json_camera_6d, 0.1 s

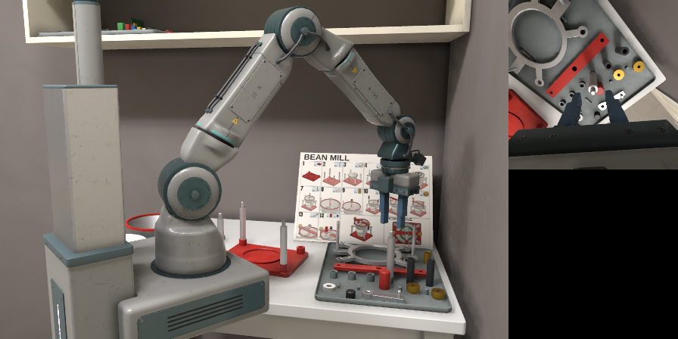R 338 124 1196, 1 98 17, 61 13 -78, 37. Base. Camera 495, 0 -98 -17
{"arm": {"position": [0.338, 0.124, 1.196], "rotation": [0.791, -0.111, 0.602, 0.612, 0.135, -0.780], "gripper": 0.037}, "base": [0.000, 0.000, 0.000]}

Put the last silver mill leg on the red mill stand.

{"arm": {"position": [0.337, 0.126, 1.196], "rotation": [0.791, -0.112, 0.601, 0.611, 0.134, -0.780], "gripper": 0.037}, "base": [0.000, 0.000, 0.000]}
